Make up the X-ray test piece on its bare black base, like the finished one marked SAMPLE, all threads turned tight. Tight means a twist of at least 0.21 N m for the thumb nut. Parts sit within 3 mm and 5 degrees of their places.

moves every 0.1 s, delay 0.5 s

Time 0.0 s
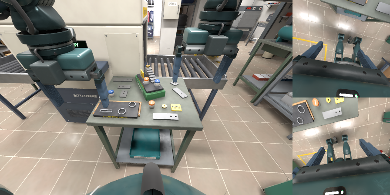C540 R536543319500600499600500496110e599499282 L458548302500600500600500496110e388506280 E502540

hold
B502501503
B506502512
B512504525
B518507537
B523509548
B528511558
B531513566
B534515572
B536516576
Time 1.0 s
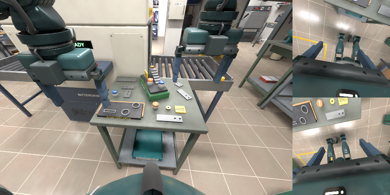C540 R536543319500600500600500496110e600499280 L458548302500600500600500496110e389506281 E502540

B538516579
B538516580
B537516578
B535515574
B532514568
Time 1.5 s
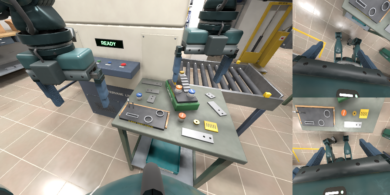C540 R536543319500600499600500496110e602499277 L458548302500600500600500496110e390506281 E502540

B529512561
B524510551
B519508541
B514505529
B508503517
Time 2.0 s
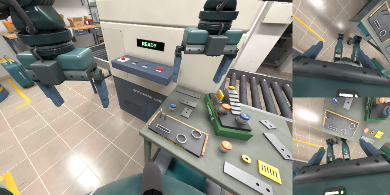C540 R536543319500600499600500496110e601499278 L458548302500600500600500496110e390506281 E502540

hold
hold
hold
hold
hold
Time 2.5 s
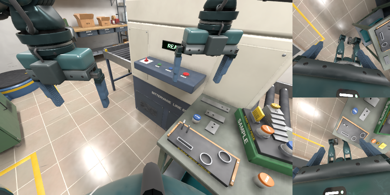C540 R536543319500600499600500496110e600499281 L458548302500600500600500496110e389506280 E502540

hold
hold
E496500
E478501
E448503
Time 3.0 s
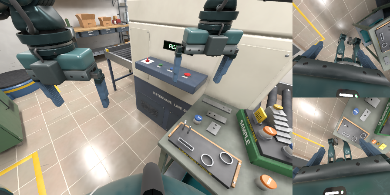C540 R536543319500600499600500496110e599499282 L458548302500600500600500496110e388506280 E502540

E414504
E384506
E362507
E351508
E352508
E366507
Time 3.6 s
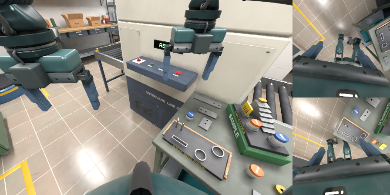C541 R525543323500600499600500508110e593499294 L450548297500600500600500508110e383506267 E496540

E390505
E424504
hold
hold
hold
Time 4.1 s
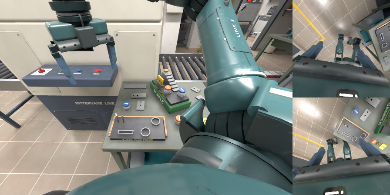C543 R457542317500600499569500572110e526499340 L418547247500600500569500572110e388505180 E454542

hold
hold
hold
hold
hold
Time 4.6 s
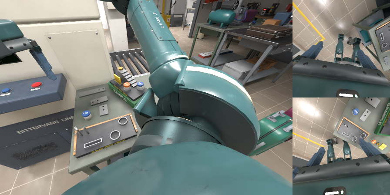C544 R431542298500600500542500591110e489498343 L417547220500600500542500591110e410505147 E435543

B502502502
B503503503
hold
hold
hold
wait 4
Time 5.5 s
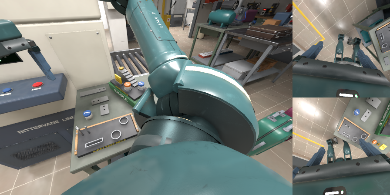C544 R431542298501600500542500591110e489498343 L417547220500600500542500591110e411505147 E435543

R499507514500510500500
R497516530500521500500
R495527545500531500500
R494533552500536500460
R494536554500539500460e517516515
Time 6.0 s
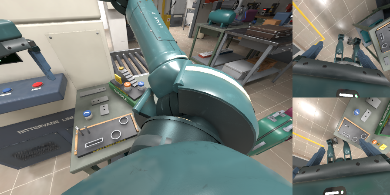C544 R431542298500600500542500591110e489498343 L417547220500600500542500591110e410505146 E435543

R495537555500539501460
R495536555501539501461
R495537555501539500500
R494537555501539500500
R494537555501538501500e501514506
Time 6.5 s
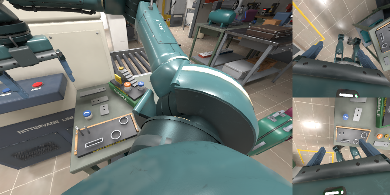C544 R428554317501600499579500561103e494504349 L417547220500600500542500591110e410505146 E435543

R495536555501538501500e497513504
R495536554500539501500e493515503
R494536554500539501500
R493536554501538500500
R493537553501537500500
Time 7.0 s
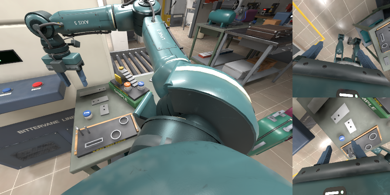C544 R425574346500600500600500494059e499514355 L417547220500600500542500591110e411505146 E435543

R493538549501536501500e477530497
R495534538501528501500
R496528525500519501500
R496515511500509501500
R498505503
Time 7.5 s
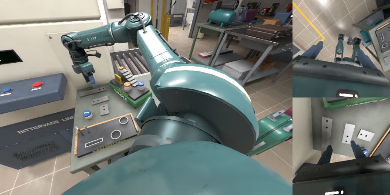C544 R423593375501600500572499430059e494522356 L417547220500600500542500591110e410505146 E435543

hold
hold
R501514504
R503526507
R503531505500500500500
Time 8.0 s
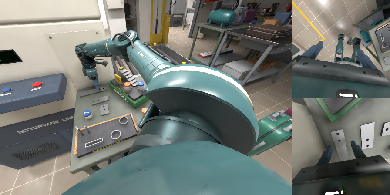C544 R421607390500600500541499409059e485535354 L417547220500600500542500591110e411505146 E435543

R501524502
R500514500
hold
hold
R500500500500500500474
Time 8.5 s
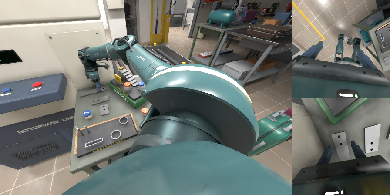C544 R422614391500600500541500409059e483538354 L417547220500600500542500591110e411505146 E435543

hold
R500501500
hold
hold
hold
